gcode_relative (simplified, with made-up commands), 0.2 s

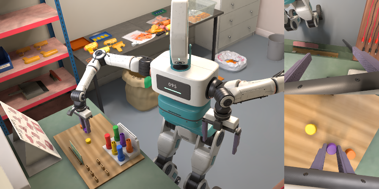R 394 -475 40, 0 0 -100, -8 -100 0, 30. L 289 333 285, 0 0 -100, 0 100 0, 128. Base. Camera 1161 690 1259, -60 -53 -60, -61 79 -9

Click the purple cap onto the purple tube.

T1 G91 G1 X-1.6 Y13.8 Z36.3 A0.0 B0.0 C0.0 S21.5
